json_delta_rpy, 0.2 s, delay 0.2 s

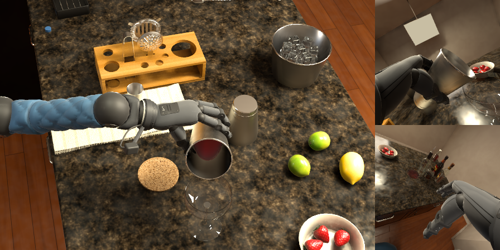R 424 80 369, 0 0 -100, 100 0 0, 96, tips 17 -13 122, 29 106 124, 6 107 125, -18 107 121. L 513 598 187, 53 24 -81, -56 -62 -55, 74, tips 17 -3 126, 28 -94 125, 6 -93 126, -17 -92 121. Camera 818 -95 1170, -29 56 -78, 87 49 4

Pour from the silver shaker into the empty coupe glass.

{"left": {"position": {"x": -0.3, "y": -0.8, "z": 4.7}, "rotation": {"roll": 2.9, "pitch": 1.8, "yaw": 0.1}, "grip": 0.61}}
